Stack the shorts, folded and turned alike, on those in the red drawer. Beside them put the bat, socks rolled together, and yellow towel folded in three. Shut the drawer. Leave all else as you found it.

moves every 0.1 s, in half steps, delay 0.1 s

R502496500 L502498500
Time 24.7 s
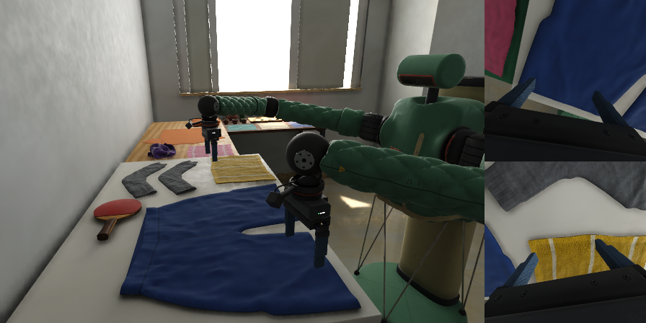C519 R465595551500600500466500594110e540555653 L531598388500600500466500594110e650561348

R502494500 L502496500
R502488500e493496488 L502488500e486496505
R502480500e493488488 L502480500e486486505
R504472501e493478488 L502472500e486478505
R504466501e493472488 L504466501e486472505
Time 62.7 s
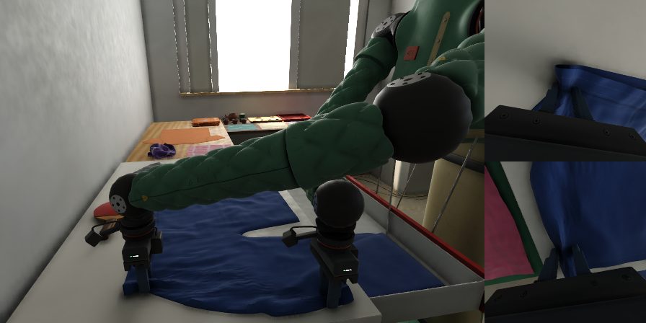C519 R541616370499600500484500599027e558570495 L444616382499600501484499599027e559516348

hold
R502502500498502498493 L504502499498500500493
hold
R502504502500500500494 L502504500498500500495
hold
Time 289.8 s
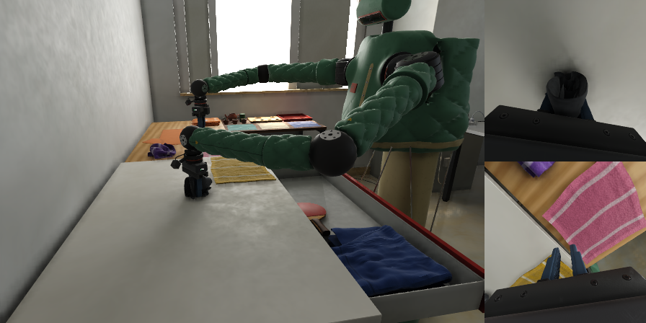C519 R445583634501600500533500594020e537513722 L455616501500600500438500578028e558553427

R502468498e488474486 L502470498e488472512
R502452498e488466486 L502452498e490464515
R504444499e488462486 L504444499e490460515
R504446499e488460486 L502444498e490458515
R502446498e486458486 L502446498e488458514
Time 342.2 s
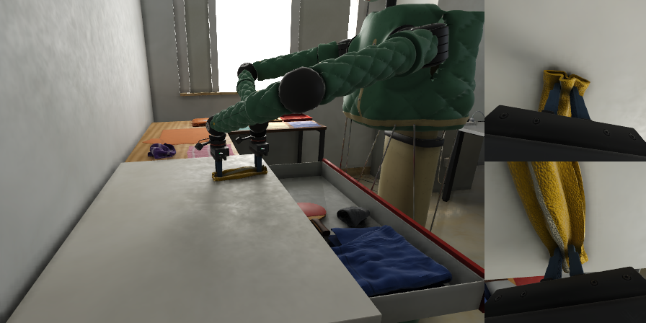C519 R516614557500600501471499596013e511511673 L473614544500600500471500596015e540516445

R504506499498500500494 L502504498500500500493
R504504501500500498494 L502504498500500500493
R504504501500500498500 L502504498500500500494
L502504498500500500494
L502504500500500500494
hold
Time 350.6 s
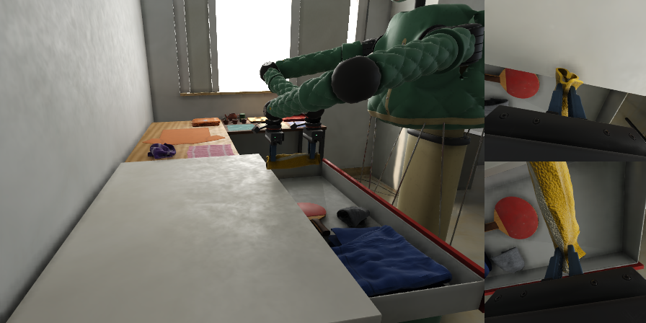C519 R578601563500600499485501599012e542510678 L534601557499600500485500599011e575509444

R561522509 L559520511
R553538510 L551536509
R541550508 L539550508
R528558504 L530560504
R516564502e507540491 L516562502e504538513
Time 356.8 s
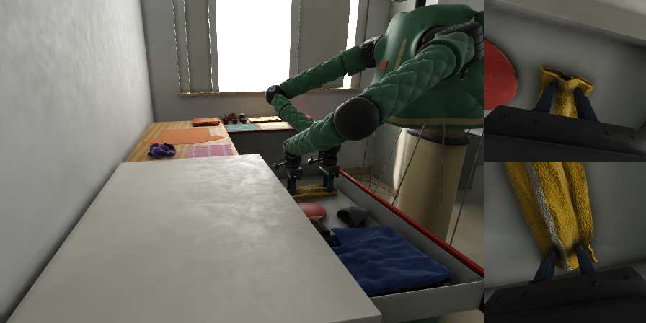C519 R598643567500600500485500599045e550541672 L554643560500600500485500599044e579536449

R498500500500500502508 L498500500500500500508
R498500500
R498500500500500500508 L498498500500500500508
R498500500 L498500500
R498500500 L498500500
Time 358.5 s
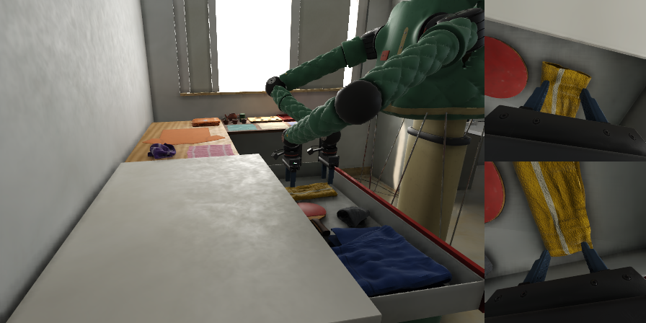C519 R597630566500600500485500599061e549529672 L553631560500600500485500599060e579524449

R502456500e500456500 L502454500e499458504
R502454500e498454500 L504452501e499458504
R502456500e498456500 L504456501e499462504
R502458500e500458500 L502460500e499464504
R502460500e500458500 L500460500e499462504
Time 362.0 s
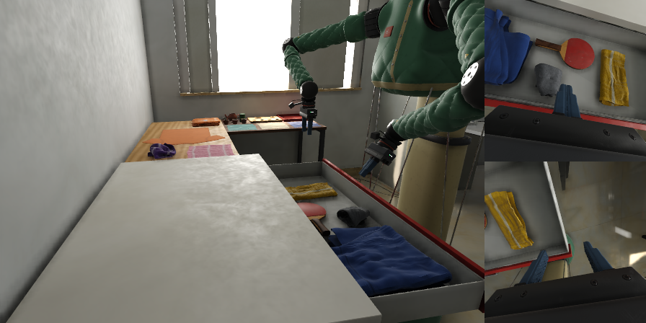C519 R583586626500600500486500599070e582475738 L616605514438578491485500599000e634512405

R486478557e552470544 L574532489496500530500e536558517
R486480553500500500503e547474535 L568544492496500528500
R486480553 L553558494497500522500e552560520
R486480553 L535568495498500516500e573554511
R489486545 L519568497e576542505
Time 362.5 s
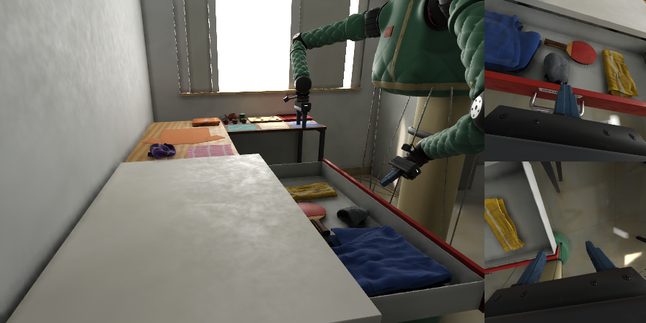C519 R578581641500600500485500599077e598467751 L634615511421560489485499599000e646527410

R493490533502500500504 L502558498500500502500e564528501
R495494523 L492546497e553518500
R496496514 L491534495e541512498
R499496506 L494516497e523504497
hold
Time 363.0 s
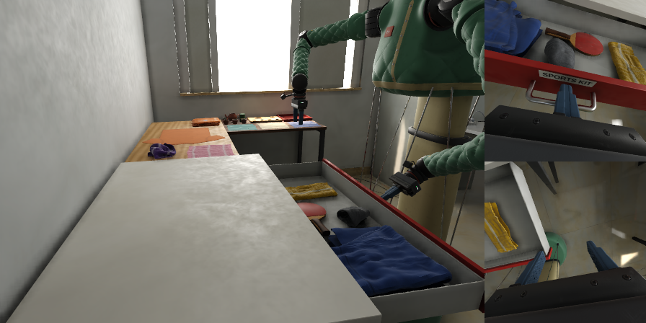C519 R576579650500600500486500599081e607465756 L635630510419557488485500599000e663535410

hold
hold
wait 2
L502500498
R503496496
hold
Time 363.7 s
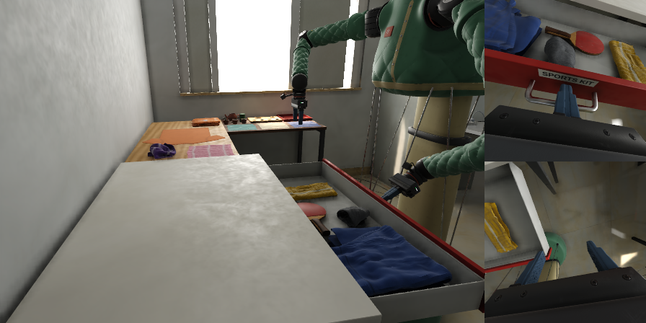C519 R576578650500600501485499599081e607465757 L635631510419557488485500599000e664535410

L502498498
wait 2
L498500498
L492502497
L488502496
L488500498
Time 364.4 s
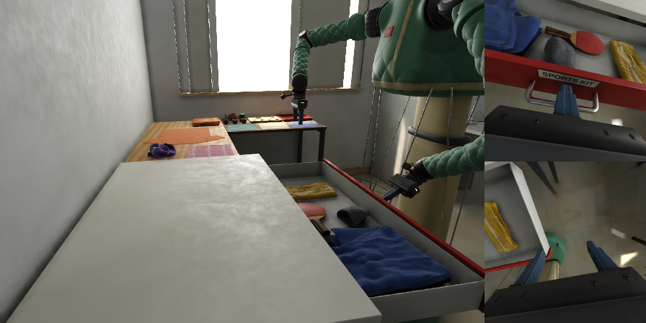C519 R576578650500600501485499599081e607465756 L634631510419557488485500599000e664535410

L488498496
L486498496
L482498495
R502498498 L475498494
L469498493e482492499
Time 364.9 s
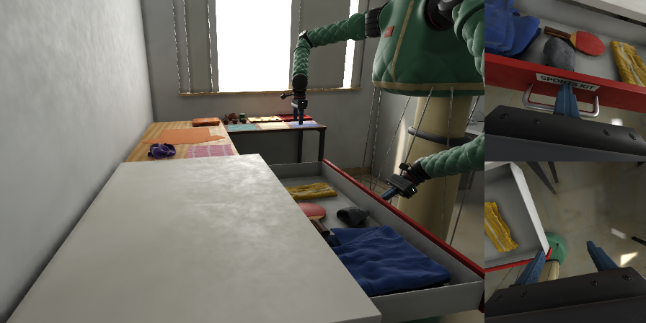C519 R576578650500600501485499599081e607465756 L631631510419558488485500599000e663535410

L463498493e480492499
L459498492e480492499
L455498491e480492497
L451498491e480490499
L447498490e480490499
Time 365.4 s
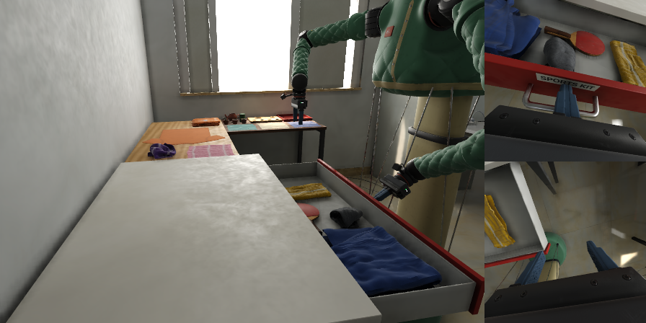C519 R576578650500600501485499599081e607465756 L624631509419558488485500599000e659533409

L441498489e476488499
L437498489e474490498
L437498491e474490500
L435498491e474490500
L435498491e474488500
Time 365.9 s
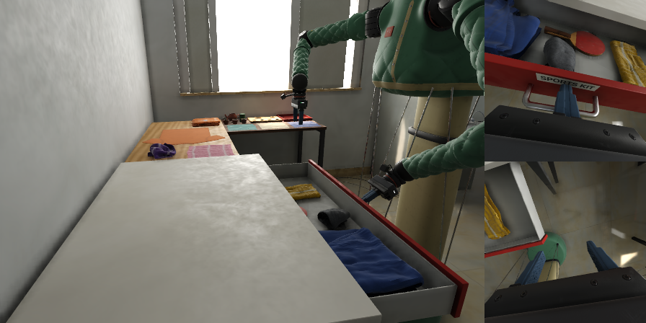C519 R576578650500600501485499599081e607465756 L611631506419558488485500599000e655530409

L437496491e474488500
L437496491e473490502
L437496491e475490502
L433496490e473490504
L435496491e473490504
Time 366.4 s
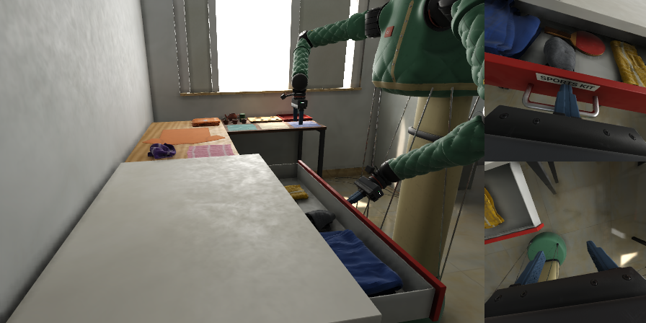C519 R576578650500600501485499599081e607465756 L596631504419558488485500599000e649527408

L435496491e473492504
L434496492e473492504
L434496492e473492506
L434496492e473492506
L434496492e471492506
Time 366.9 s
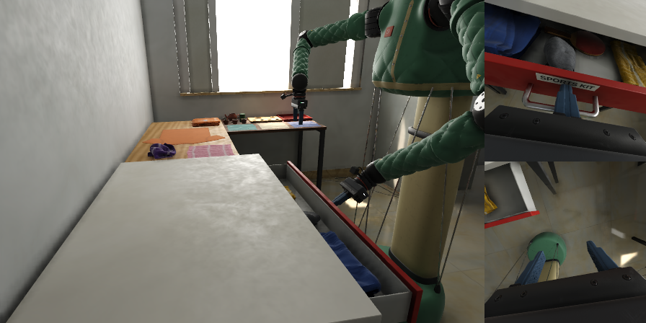C519 R576578650500600501485499599081e607465756 L581631502420558488485500599000e644525409

L436496493e473494506
L436494493e473494508
L438494493e473494508
L444494494e475494508
L446494494e477496509
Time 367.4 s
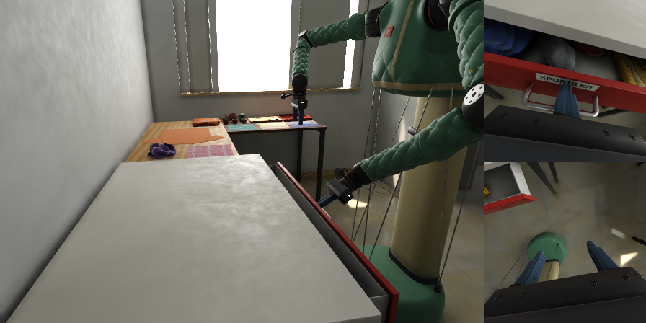C519 R576578650500600501485499599081e607465756 L567631500420558488485500599000e638523410

L452494495e478496509
L458494496e478498509
L462494497
L466494497
L472494500
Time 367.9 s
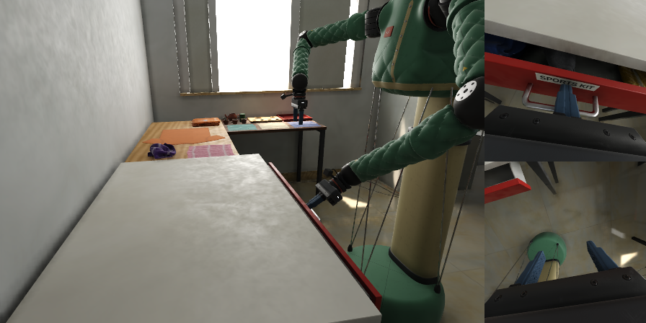C519 R576578650500600501485499599081e607465757 L557631498420558488485500599000e634522411

L474494500
L478494501
L480494499
L484494500
hold
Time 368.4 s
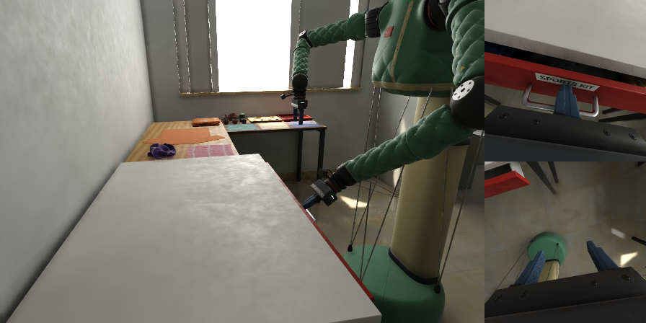C519 R576578650500600501485499599081e607465757 L552631497420558488485500599000e633522412

hold
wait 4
L490494503
L484494502
L480494501
L480494501e483496508
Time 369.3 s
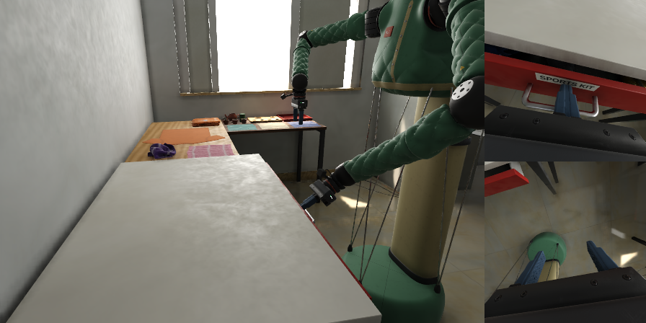C519 R576578650500600501485499599081e607465757 L551631497420558488485500599000e633522412

L480494501
L478494501
L478494501
L480494499
L480494499
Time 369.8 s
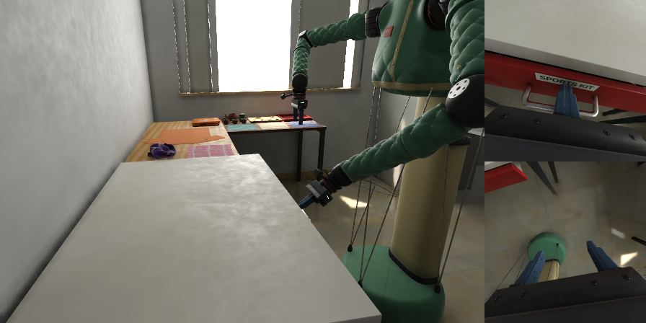C519 R576578650500600501485499599081e607465756 L548631497420558487485500599000e631521413

L480494499
L480494499
L482494501
L482494501
L482494501
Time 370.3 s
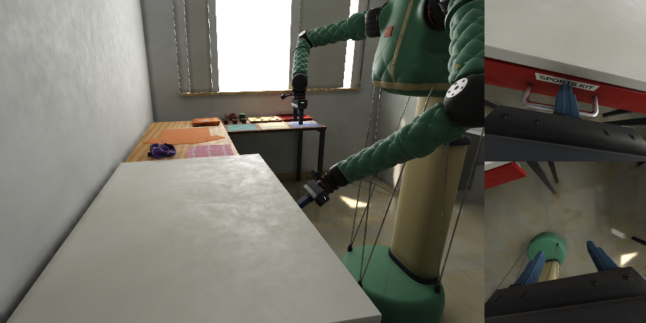C519 R576578650500600501485499599081e607465757 L545631496420558487485500599000e630521413

L482494499
L484494500
L484494500
L484494500e483498508
L484494500
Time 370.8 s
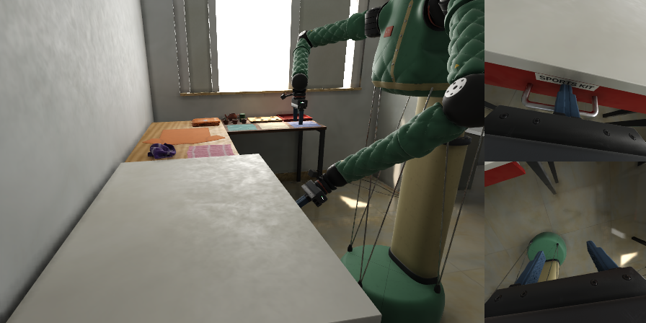C519 R576578650500600501485499599081e607465757 L543631496420558488485500599000e629521413

L480494501
L478494499
L500496500500500502500
hold
hold
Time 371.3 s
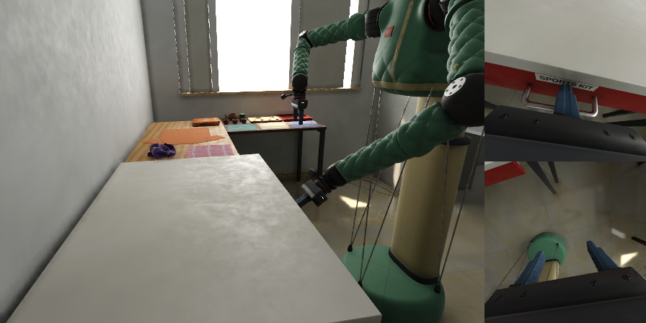C519 R576578650500600501485499599081e607465756 L543631496420558487484500599000e629521413

hold
hold
hold
L510494503499502504510
L523492505499502504512
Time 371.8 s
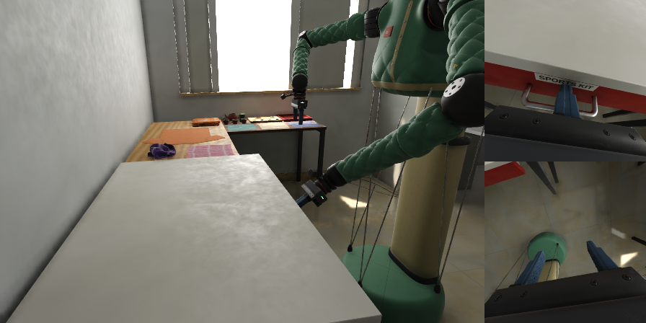C519 R576578650500600501485499599081e608465757 L543631496419558487485500599000e629521413

L540492504e511500494
L552490504502502502526e516498490
L564484503e522496485
L574480503500500498522e529494482
L575474497501500492500e530484476
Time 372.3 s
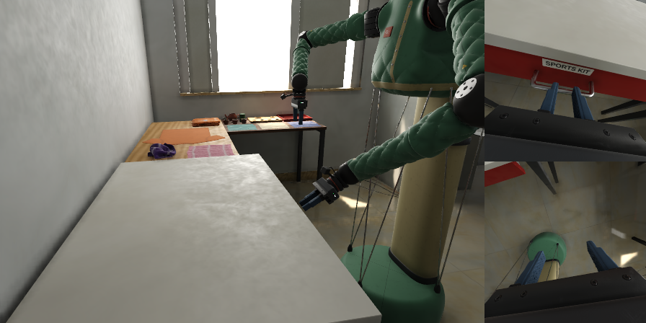C519 R576578650500600501485499599081e608465757 L556628498418556489486499599038e634521411

L574470491502500488522e531472470
L571466484502500484500e531462466
L570462480503500480517e532454462
L566458475503500478500e534448460
L561452472503500478512e534442460
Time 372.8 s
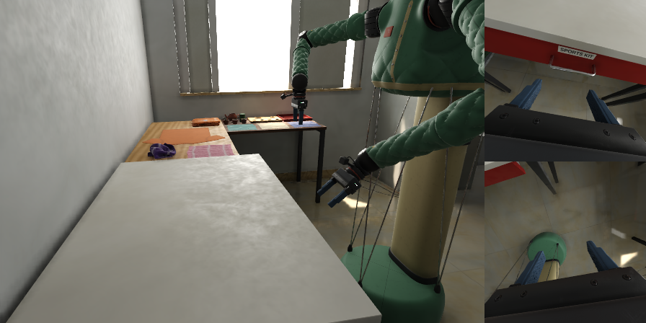C519 R576579650500600501485499599081e607465757 L575620494427568490486500599087e643512402

L557448468503500476500e536436461
L549448467503500478507e538436463
L541452470503500480500e533442470
L532458472503500482504
L521468479502500486500
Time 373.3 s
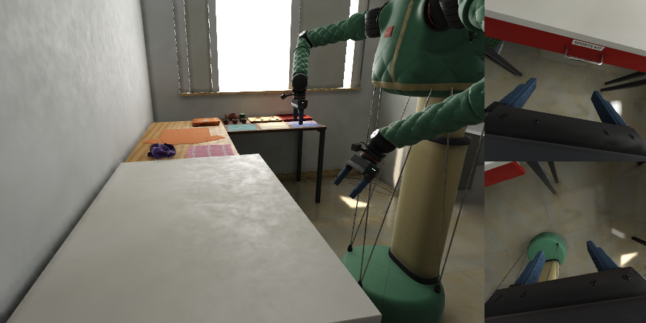C519 R576578650500600501485499599081e607465757 L588607487442581492486500599110e654496392

L514478484501500492500
L507486493501500496500
hold
L502498500
hold
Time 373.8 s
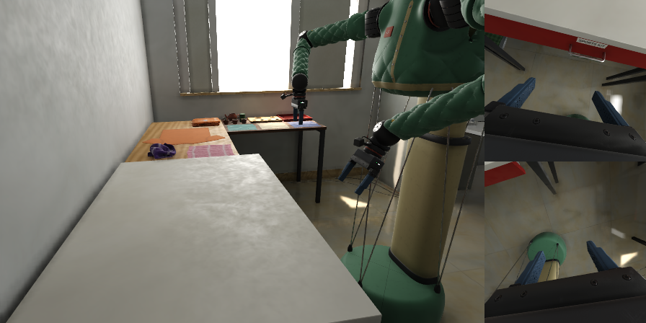C519 R576578650500600501485499599081e607465757 L590603484446584493486500599110e659490389

hold
hold
hold
hold
hold
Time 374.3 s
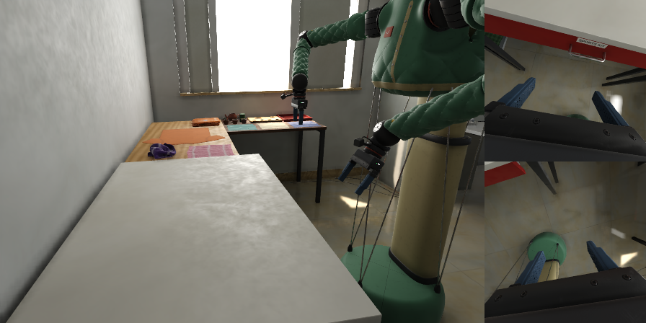C519 R576578650500600501485499599081e607465757 L590603484446584493486500599110e659490389

hold
hold
hold
hold
hold
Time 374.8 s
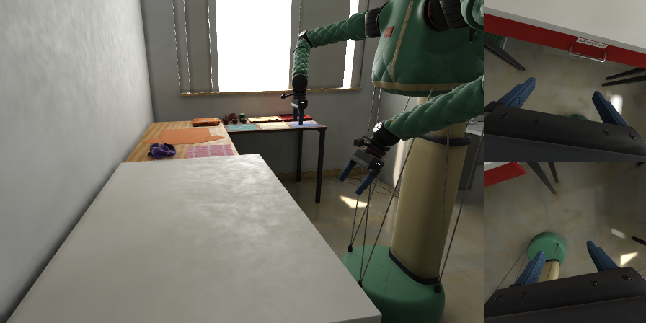C519 R576578650500600501485499599081e607465757 L590603484446584493486500599110e659490389

done
